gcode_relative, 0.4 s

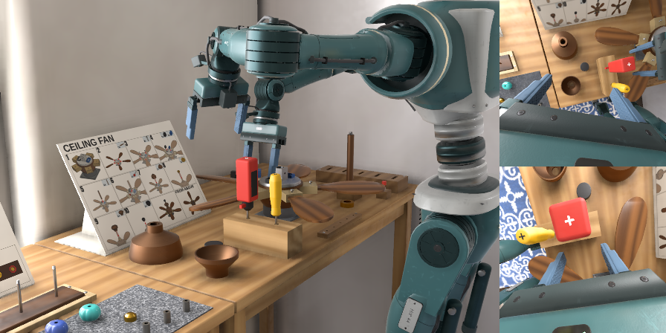R 464 93 962, -1 26 -97, 100 0 -1, 66. L 446 297 1102, 31 -15 -94, -42 -91 0, 110. Base. Camera -422 1430 1358, 55 -80 -23, -83 -56 -1

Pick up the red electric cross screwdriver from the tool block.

T1 G91 G1 X0.9 Y16.3 Z-5.9 A0.3 B-0.4 C-0.4 S66.2
T2 G91 G1 X0.0 Y0.0 Z0.0 A0.0 B0.0 C0.0 S110.0
